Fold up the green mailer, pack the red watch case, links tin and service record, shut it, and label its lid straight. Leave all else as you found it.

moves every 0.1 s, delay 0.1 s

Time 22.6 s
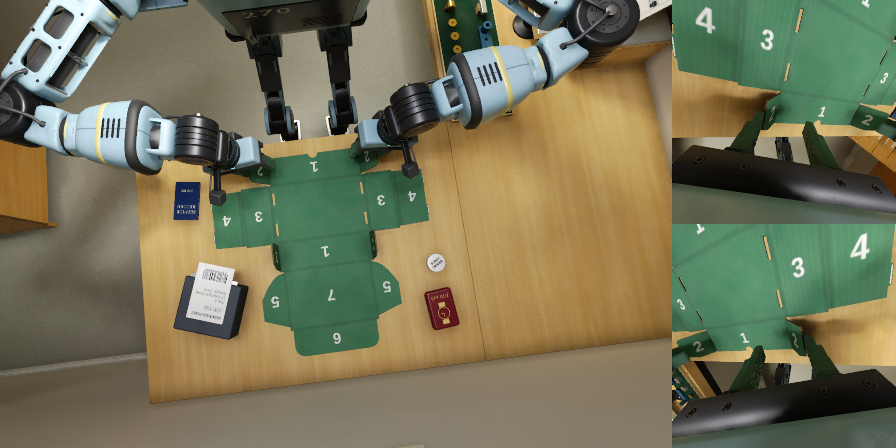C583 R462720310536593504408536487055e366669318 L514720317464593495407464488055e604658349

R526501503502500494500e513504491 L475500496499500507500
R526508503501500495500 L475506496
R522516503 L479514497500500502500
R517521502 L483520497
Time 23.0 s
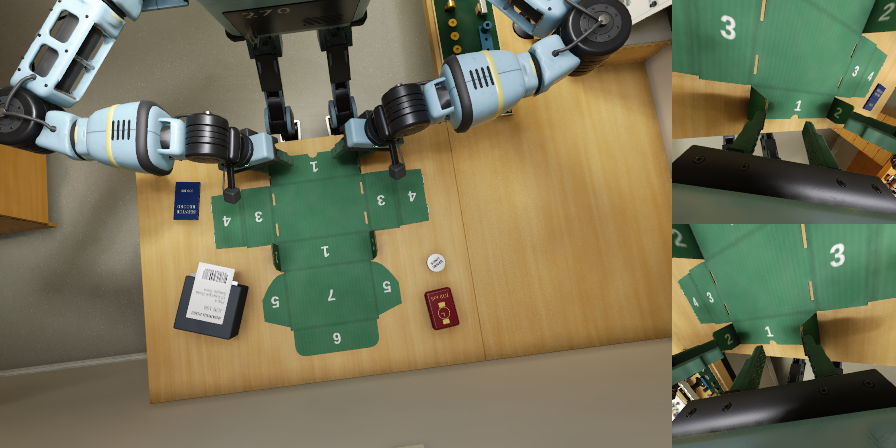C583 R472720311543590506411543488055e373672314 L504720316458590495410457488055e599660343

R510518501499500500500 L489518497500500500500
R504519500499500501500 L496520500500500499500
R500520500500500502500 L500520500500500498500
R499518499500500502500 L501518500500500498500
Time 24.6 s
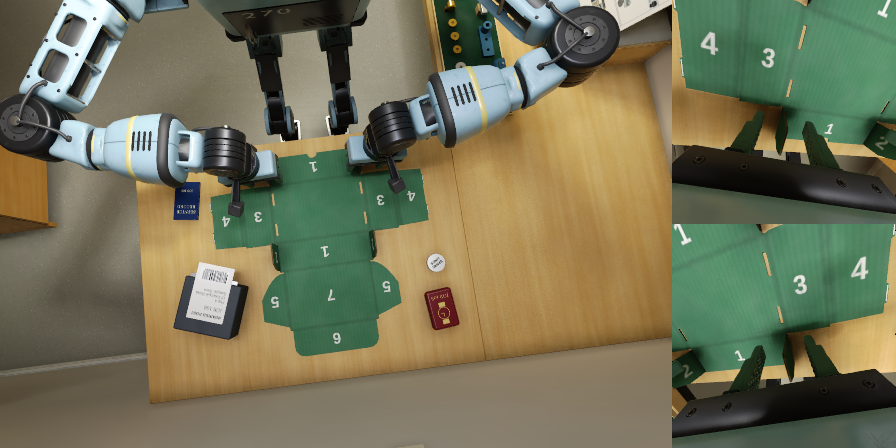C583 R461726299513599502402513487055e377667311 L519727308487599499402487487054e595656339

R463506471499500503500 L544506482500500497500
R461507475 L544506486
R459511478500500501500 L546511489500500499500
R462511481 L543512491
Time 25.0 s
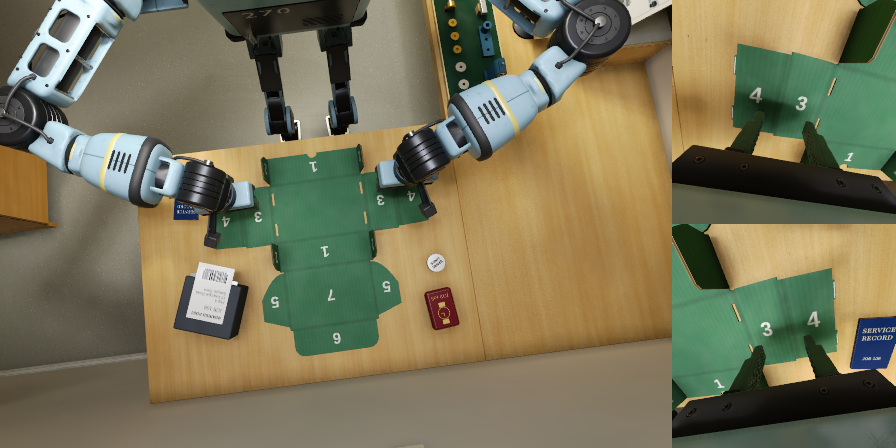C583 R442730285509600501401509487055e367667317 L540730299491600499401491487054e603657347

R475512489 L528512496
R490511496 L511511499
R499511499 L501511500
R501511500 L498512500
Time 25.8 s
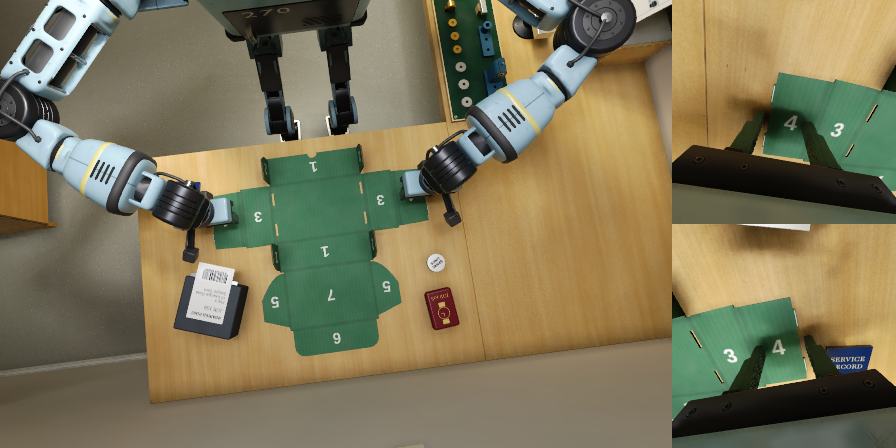C583 R437736283507600501401507487056e365670319 L545736298492600499401492487055e604659348

L495500499
hold
hold
hold
hold
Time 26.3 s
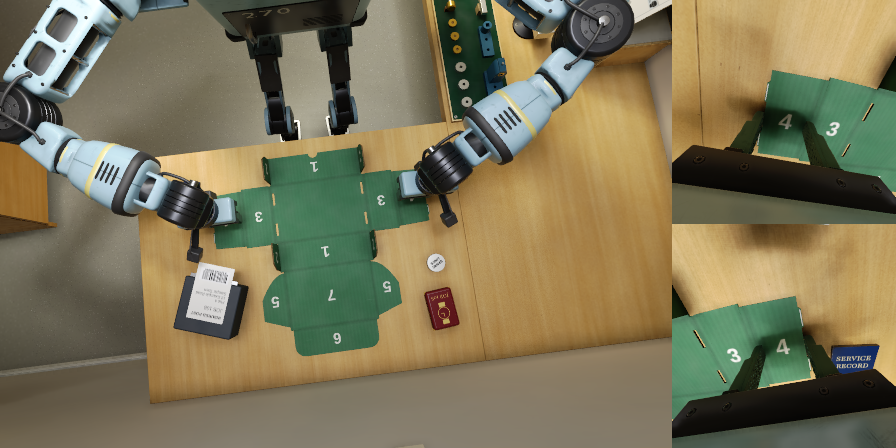C583 R438736283508600501401508487055e366670318 L545736298492600499401492487055e604659348

R503496500e500495499 L497495499
R504490500500500498500 L497490499
R506483501501500495500 L495483499499500505500
R509479502501500491500 L492478499499500509500
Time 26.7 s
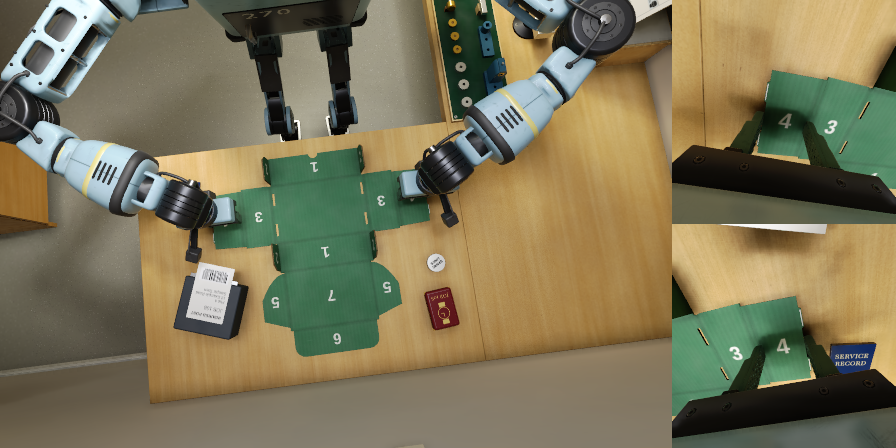C583 R438733283510600501401510487056e365668319 L544733298490600499401490487056e604658349

R513477502501500488500 L488476499498500512500
R516477503502500485500 L484477498498500514500
R520479503503499483500 L481479497497500516500
R523483504503499483500 L478482497497500517500
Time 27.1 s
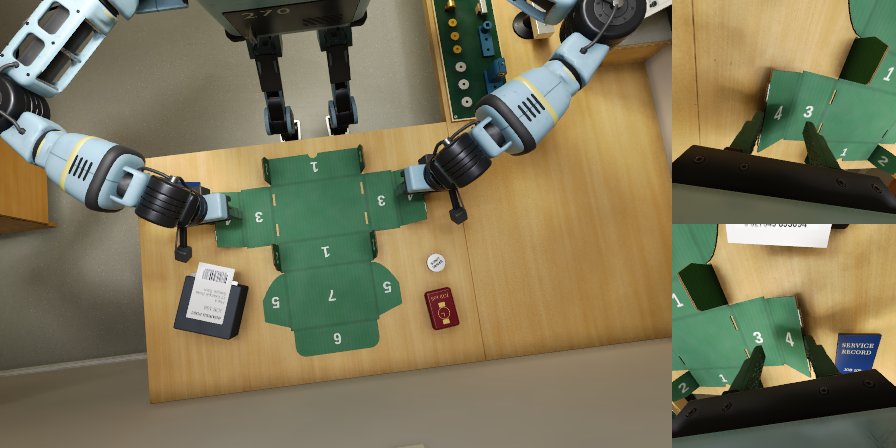C583 R443722283528596504405528487056e362667322 L539723297473596496405472487055e608658353

R526488504502500483500 L475487497498501517500e504505505
R527494504502500485500 L474493497498501516500e501506501
R527502504502500489500 L474500496499500512500
R524509503502500493500 L477508497500500507500
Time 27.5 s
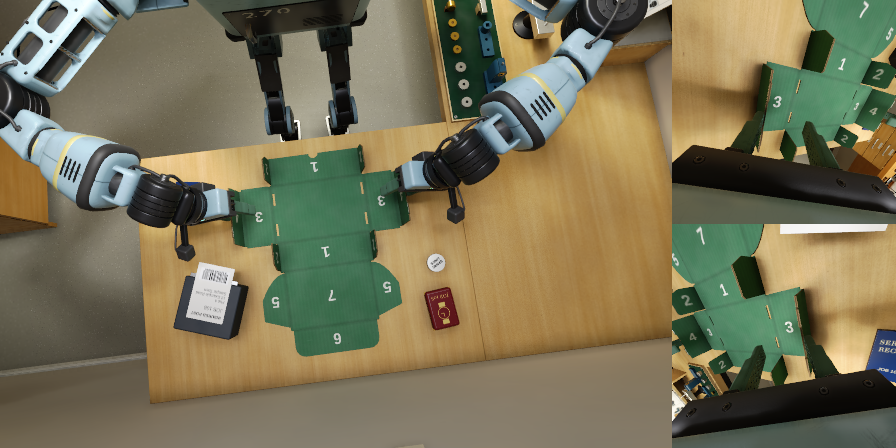C583 R454718285546589506412546488054e362669321 L529718296454588493412453489054e608659354

R509518501501500498500 L491517499500500502500
R494524499500500501500 L506524500500500498500
R489522499499500503500e496503504 L511523501500500497500
R491523500499500504500e500502501 L509523502501499496500
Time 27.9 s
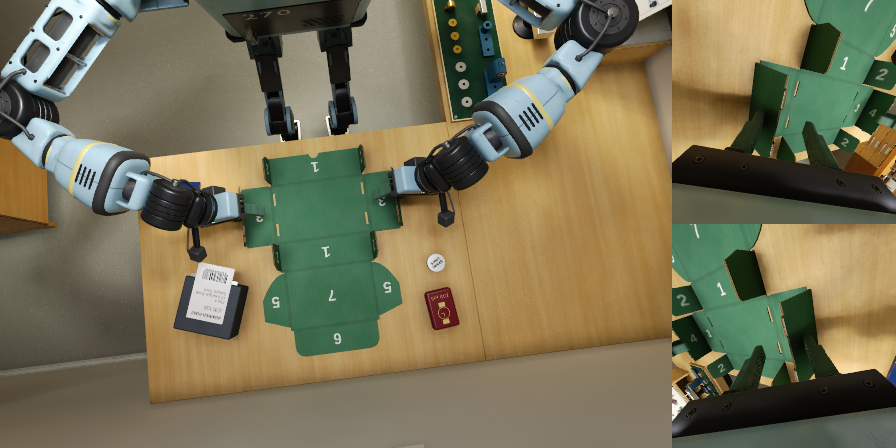C583 R454726285545589506412546488055e362672322 L529726296455589494412454489054e608663353

R497513499499500503500 L503513501
R503502500500500503500 L497501499500500498500
R507491501500500503500 L493491499500500497500
R509486502499500503500 L490486499500500496500
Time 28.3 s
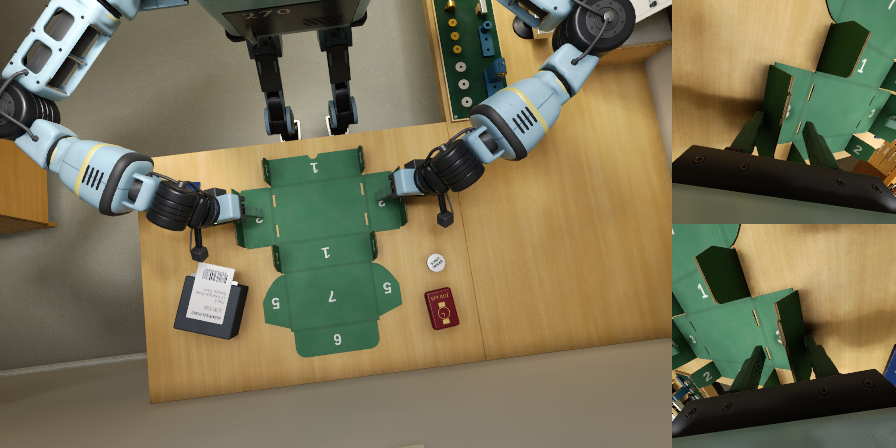C583 R453728285540591506409541488055e364671320 L530728296459591495410459487055e606662351

R512482502499500504500 L488482499501501496500
R514480502500500504500 L486480498501501496500
R518479502500500504500 L482480497500500496500
R522481503499500504500 L478482497500500496500
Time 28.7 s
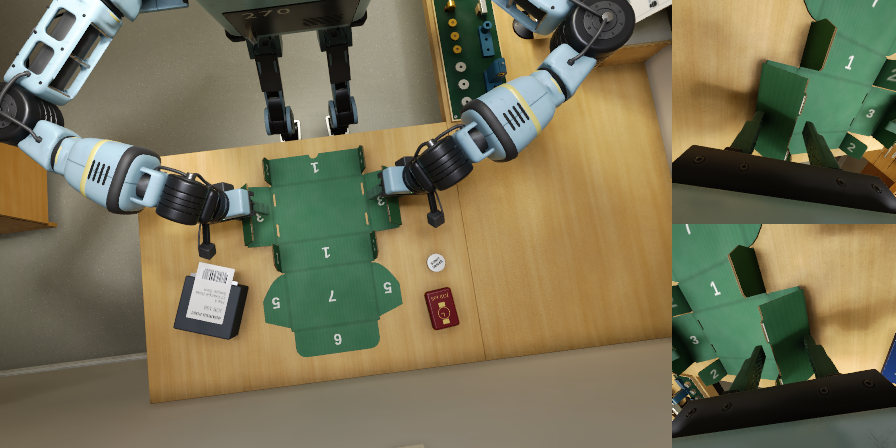C583 R458721286534594505407534488055e369667316 L524721295466594495407466488055e602657346

R526485503499500504500 L475486497501500496500e479485480
R525491503499500503500 L474490497501500496500
R517496502500500502500 L483495498
R504499501500500501500 L496499500
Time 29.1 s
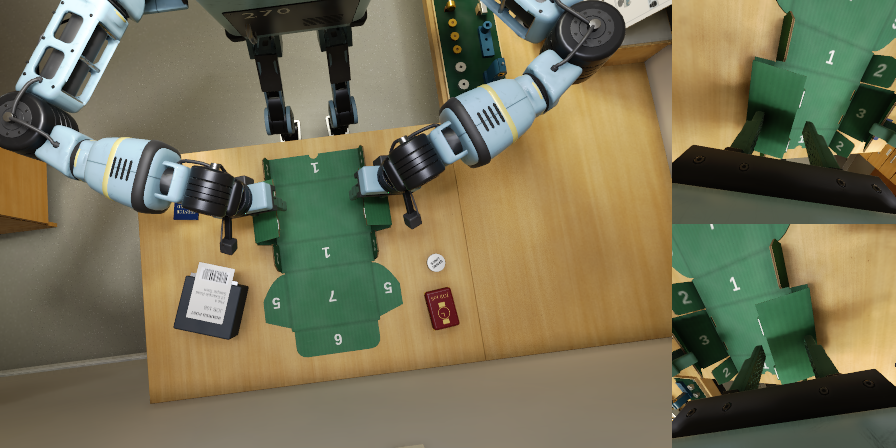C583 R468716287528596504405529487055e378664310 L515716294472596497405471487055e594653339

R488498499500500502500 L513499502500500498500
R476496497499500505500 L525496504500500495500
R474488496499500507500 L527488504501500492500
R478481497499500508500 L522482503501500492500
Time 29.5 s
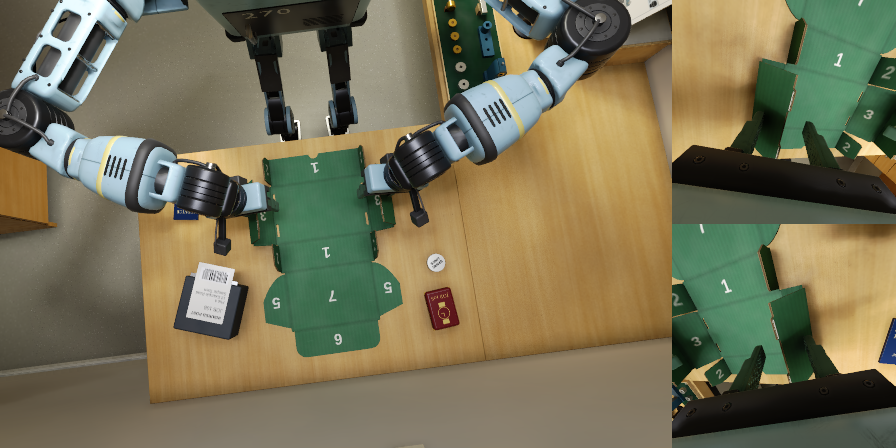C583 R460714286522598503403522487055e375662312 L523714295478598497403478487055e597651342

R487486498499500505500e498486501 L512486501501500495500
L504495501
R499500500
hold
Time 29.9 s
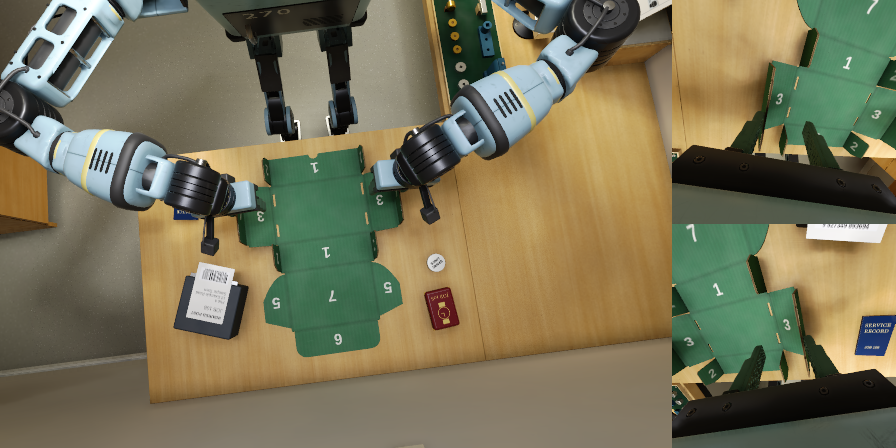C583 R456710285518598502403518487055e374658313 L527710295482598498402482487055e598648343

hold
hold
R505498499502508501525 L498499508500492500485
R510496498503515501500 L497497516500484500500e504490507
R512495498503518500500 L496495519500482500500e507491509
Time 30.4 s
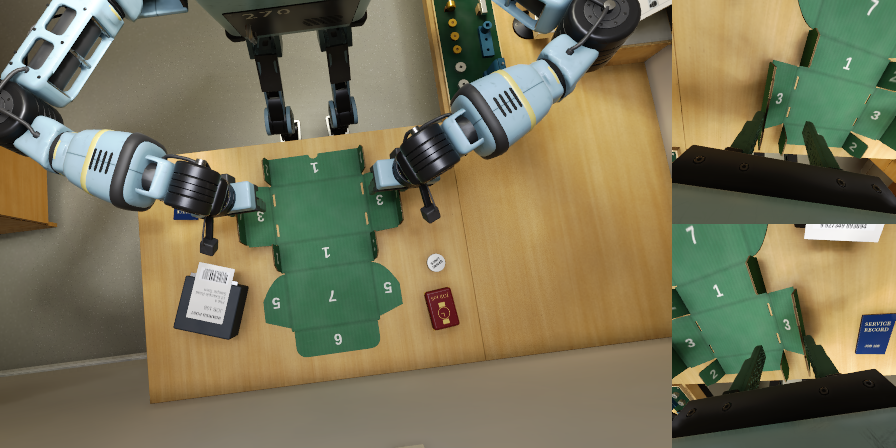C583 R458709285517599503401517498070e376658311 L526710299483598496405483476040e599647344

R512496499503518500500 L495495520500482501500e506493508
R512499499504518500500 L495499520500481501500
R512500498504518500500 L495499519500481500500
R512502498503518500500 L494499519500482500500
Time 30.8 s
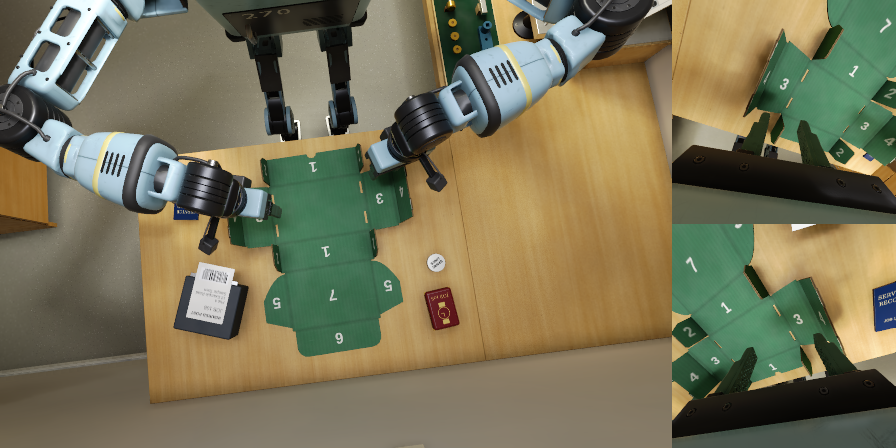C583 R463708284517598503404516522080e381657309 L524708306484598491413482454040e601644347

R512505499503518500500 L493501519500482500500
R511506500503518500500 L493502519500481501500
R511506500503517500500 L493503519500481501500
R511506499503517499500 L493503519500482501500e495492498
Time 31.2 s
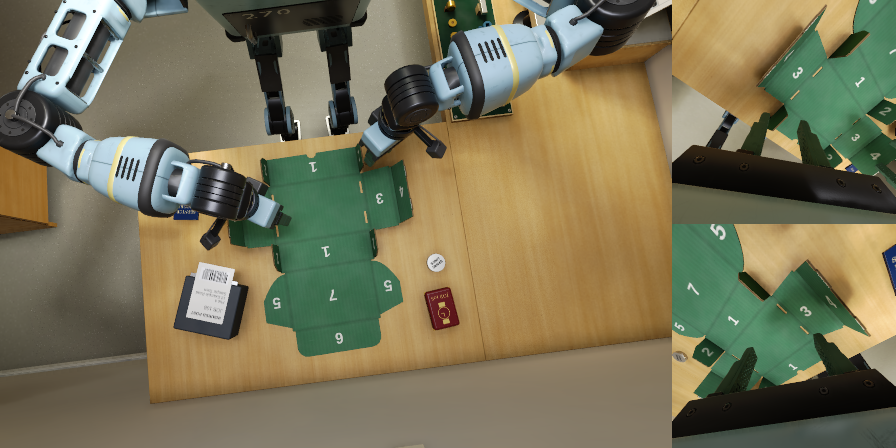C583 R468711284518598503415514551080e385658307 L521709316487598486432481429040e600643347

R510507499504518499500 L492504519500482500500e494493495
R509508499504518500500 L492503518500481500500e492495493
R509509499503518500500 L492504518501481501500e490497492
R508509500503518500500 L492503518501482500500
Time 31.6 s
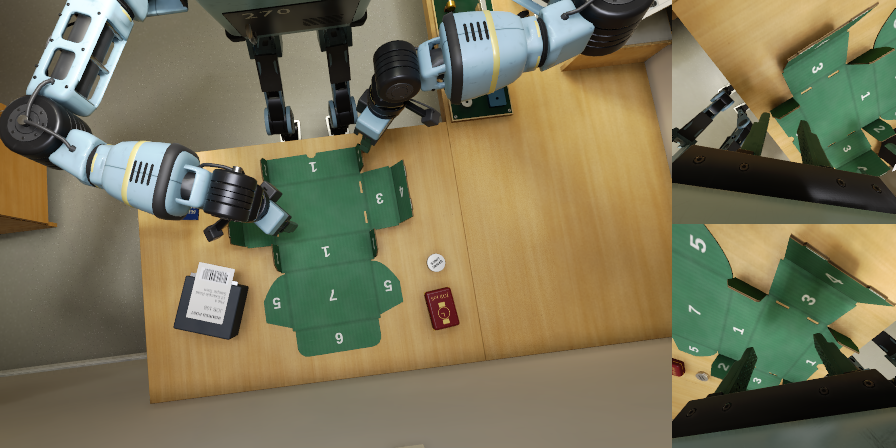C583 R472713283519598503430511570080e388659306 L518710323491598482451480415040e597640344

R506511500504517500500 L493504518502483499500
R505511499503517500500 L494504515503485499500
R504511499503518500500 L496505511504488499500
R503512500503518500500 L497505508504490498500
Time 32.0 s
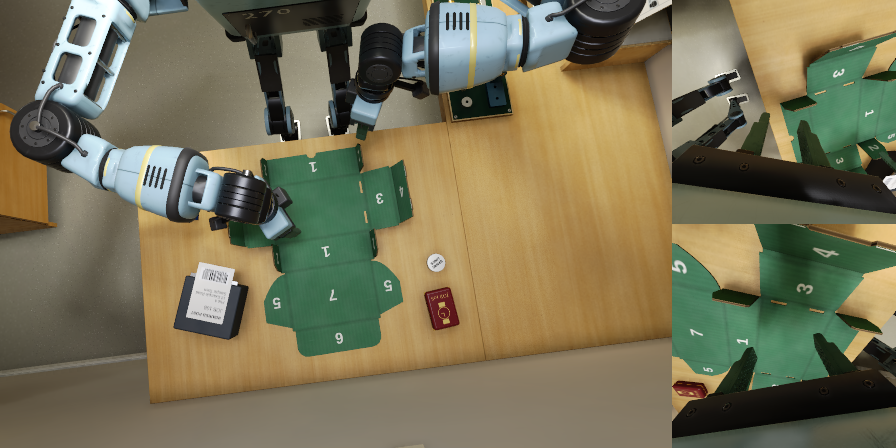C583 R475718283520598503451507587080e390662306 L515712330497599484473483405040e592639340

R502513501504518500500e501502500 L497506508504490498500
R501512500504517500500 L496510509503487498500
R501513499503517500500 L496515509502484498500
R501525500502513500500 L498519507501482498500
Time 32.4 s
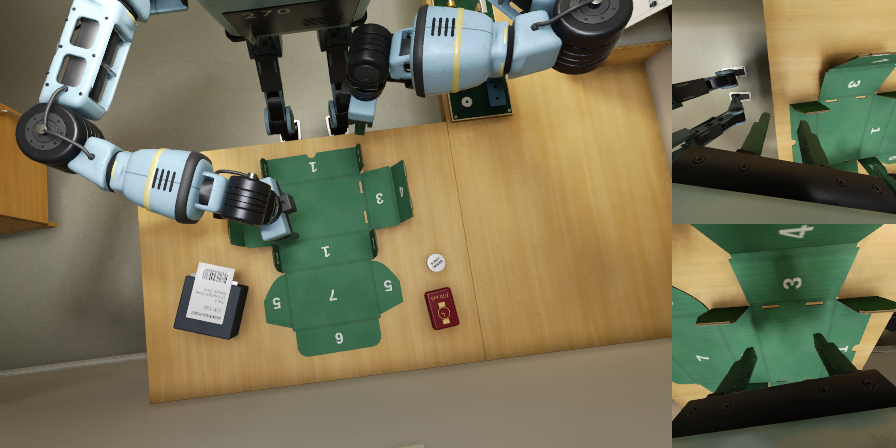C583 R476723283520598503476502597080e391663306 L514715333502599488490488401040e586640335

R501533501501508500500 L499521504499482498500e486508488
R501530501501504500500 L499531502494487501500e490516489
R500521500 L499537502490493504500e496526491
R500515499 L500525502493498504500
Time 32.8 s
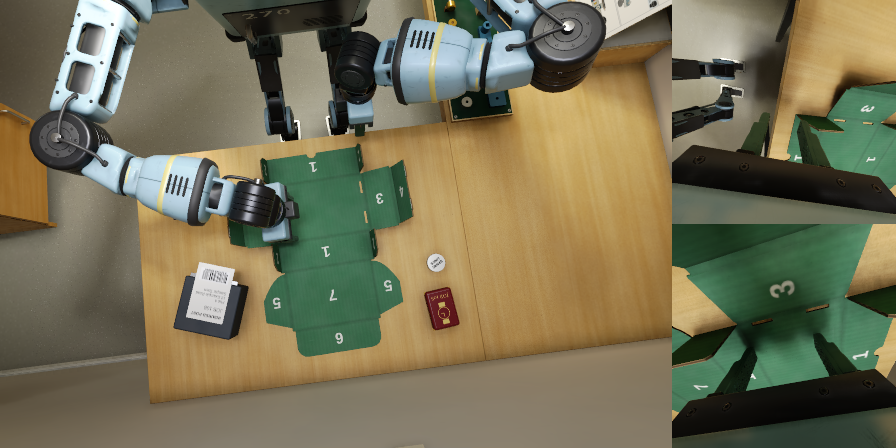C583 R476736283521598503487500599080e391669306 L513729335504598481513481403040e582648331

R500515501
R500516501
R500517501
hold
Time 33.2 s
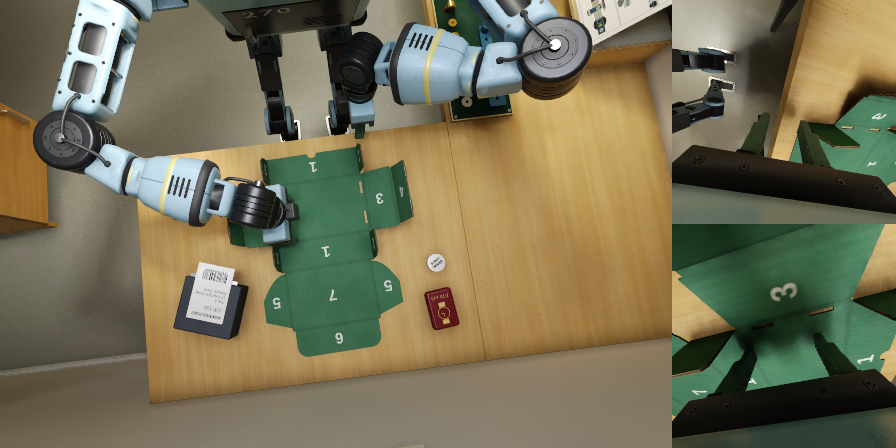C583 R476736283521598503487500599080e392670306 L513731336503598480513479403040e582650331

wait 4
L501500497
hold
hold
hold
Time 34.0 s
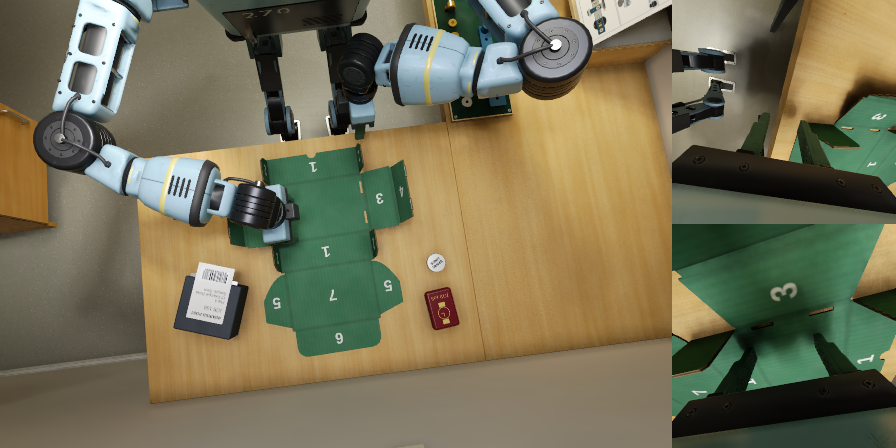C583 R476736283521598503487500599080e392670306 L514731335503598479513479403040e582650331

L501499494
L502499490
L502499489
L501498491
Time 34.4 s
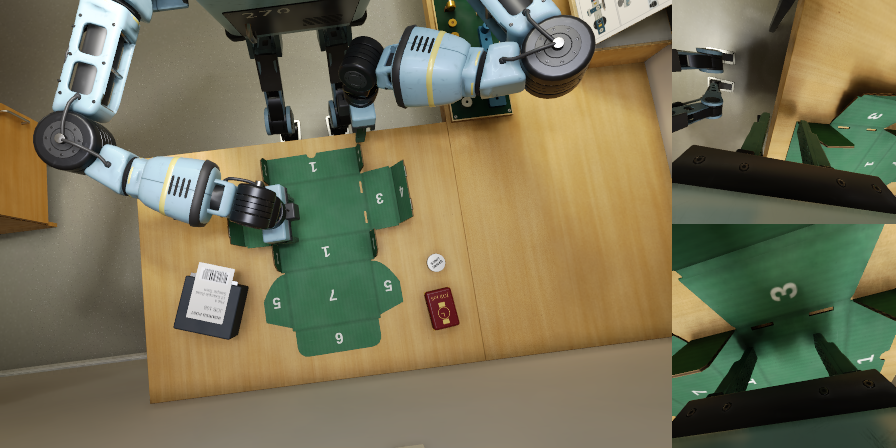C583 R476736283521598503487500599080e392670306 L514731333503598480513479403039e583649331

L501494491
L501491489
L502489486
L502488484
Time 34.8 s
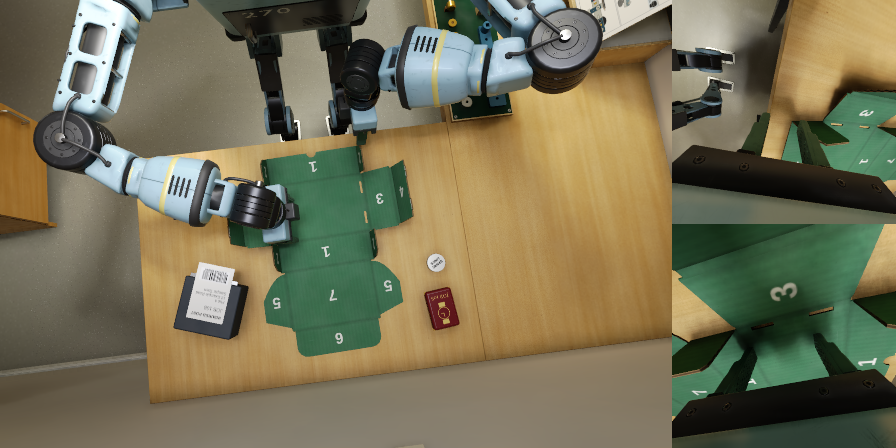C583 R476736283521598503487500599080e392670306 L514727330503598480513480403039e585647333

L502488480
L502489478e504489505
L503492476
L503495475
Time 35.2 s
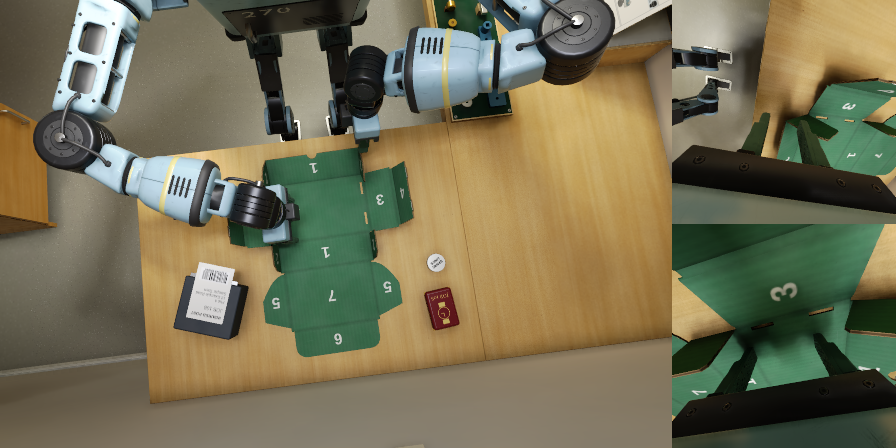C583 R476736283521598503488500599080e392670306 L515722323503598480513480403039e586643335

L503499476
L503500479499499500500
L499496495498500500500
L494490510496500500500
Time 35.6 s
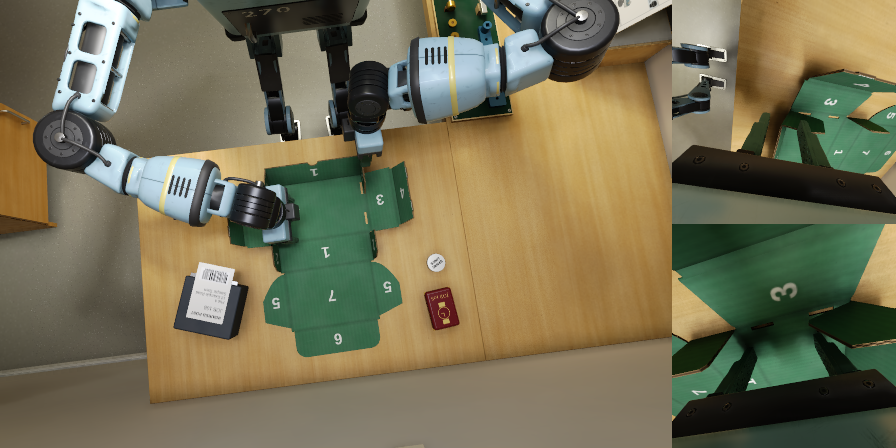C583 R476736283521598503488500599080e392670306 L516721317503598479513478403039e587643335

L487493511495500499500
L483503504496500499500e478496487
L479518500496500499500
L479529497496500500500
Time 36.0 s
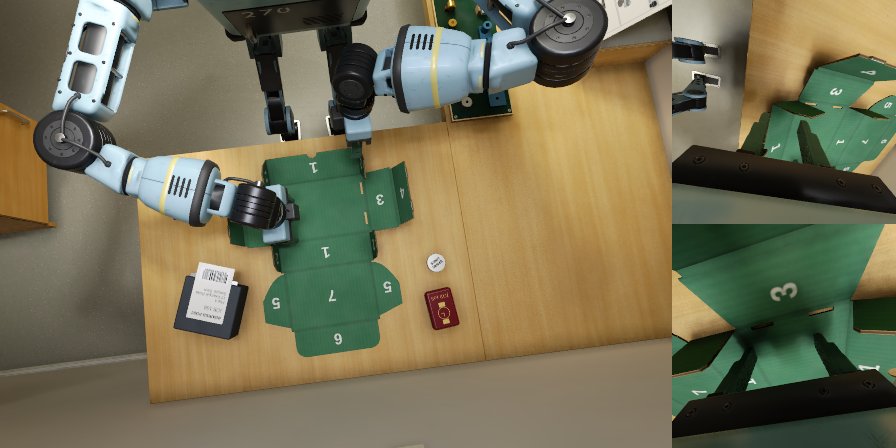C583 R476736283521598503488500599080e392670306 L508724321504595471513470405040e578642330

L481527494498500500500
L487518489
L493507480505500501500
L499500473510500502500
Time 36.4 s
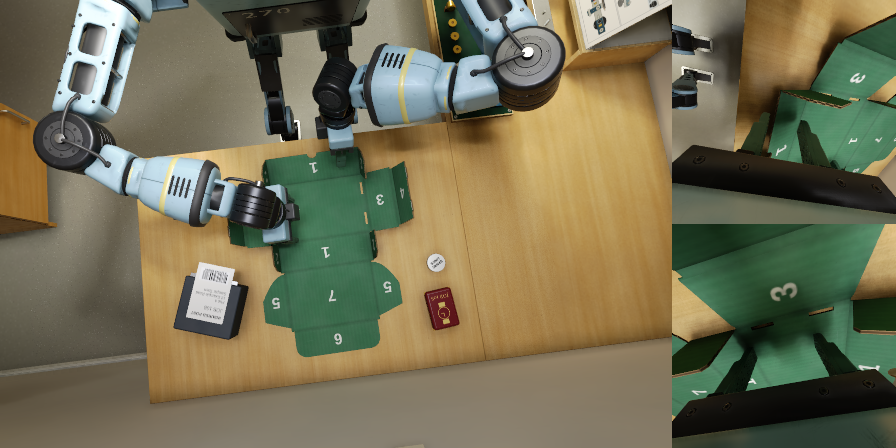C583 R476736283521598503488500599080e392670306 L503730315504597475513474404040e572648326

L502498468513500503500
L504501468514500503500
L504511474514500502500
L503521484513500502500e497516497
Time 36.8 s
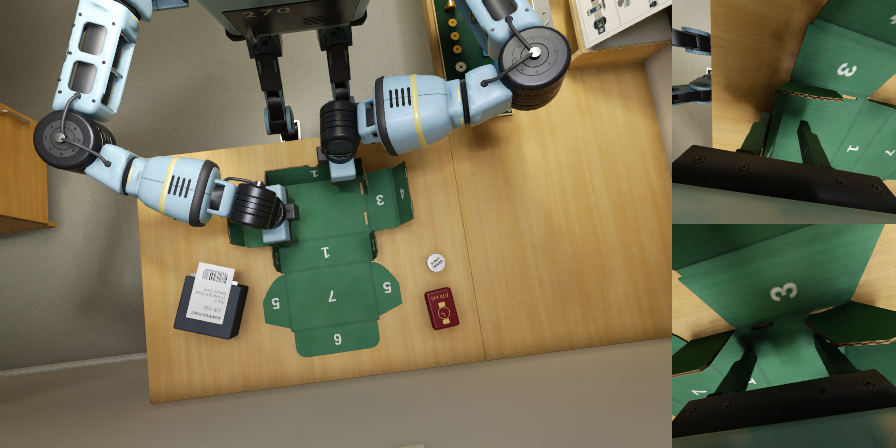C583 R476736283521598503488500599080e392670306 L504731306501600493514493401040e574651326

L502525492508500502500e496515497
L501524495
L501516497
hold
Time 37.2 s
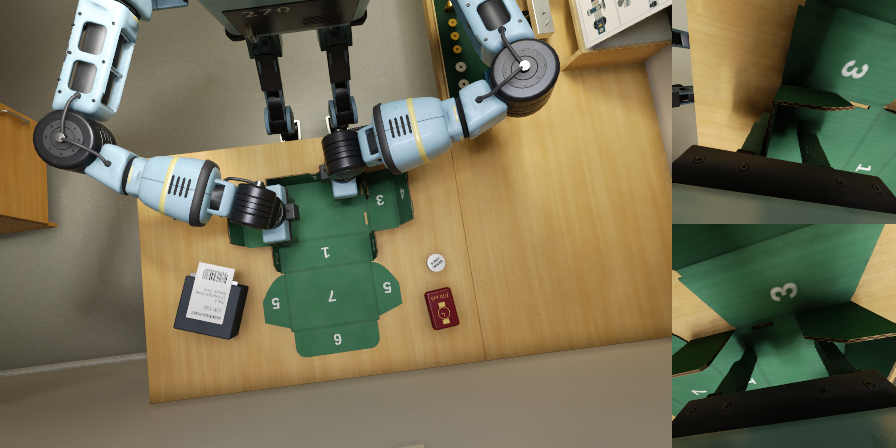C583 R476736283521598503488500599080e392670306 L504737304500600499514499401039e573655325

hold
R500506501500498501460 L501512498
R500494500
R501477492504498503500
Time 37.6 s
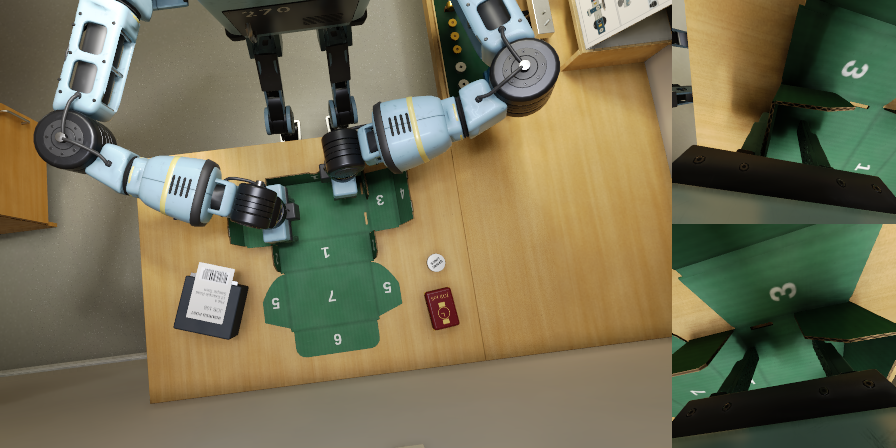C583 R476735284520598503487499599060e392669305 L504737304500600498514498401039e573655325

R501463481508499506500
R502466470509499508500
R502474463510499508500
R498482462510499507500
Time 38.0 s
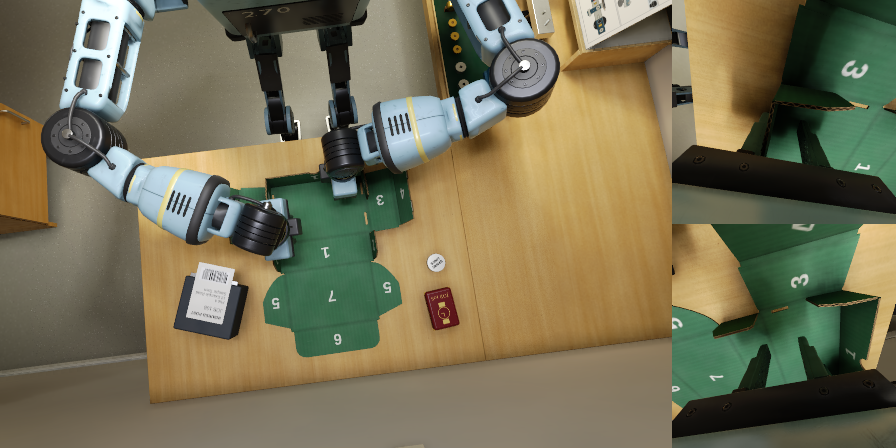C583 R476720271508598518486483598040e404662303 L504737304500600498514498401039e573655325

R494486464508499507500
R487497470508499507500
R478511477509499508500
R478517489507499507500
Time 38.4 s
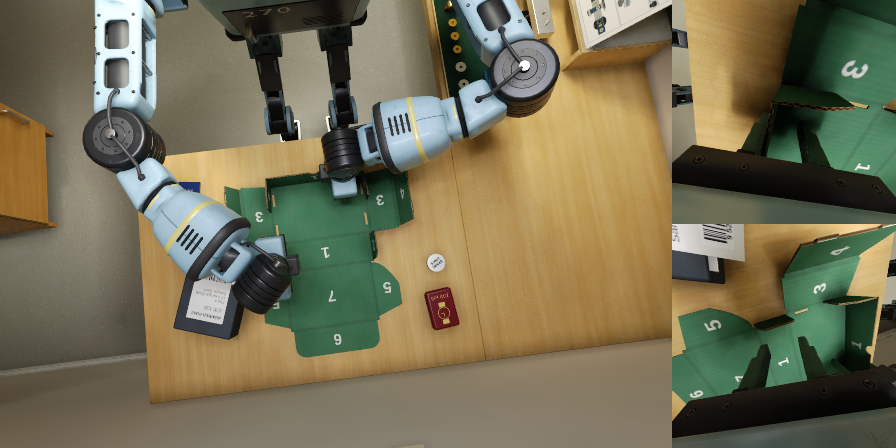C583 R469720260498595531487469594040e420662302 L504737304500600498514498401039e573655325

R487513503
R495504511501500501500
R497497512
R499496514500500500500
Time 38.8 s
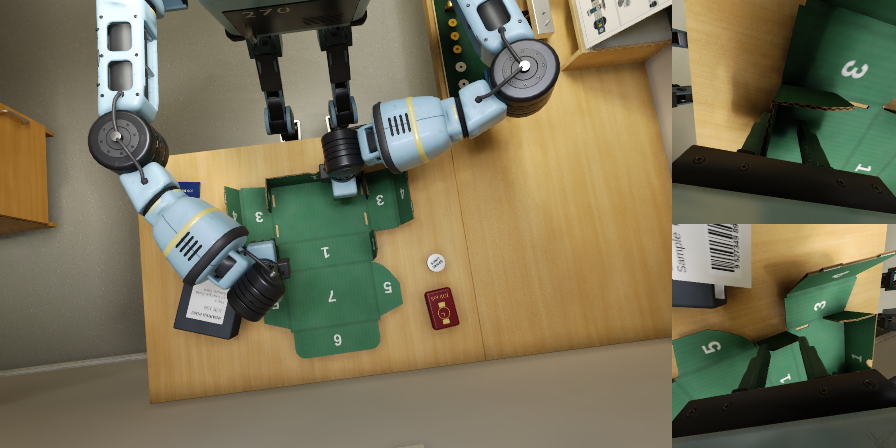C583 R467720264496595531487468594040e416662302 L504737304500600498514498401039e573655325

R498497516499500500500
R498498518497500500500
R497500520496500500500
R497503521495500499500
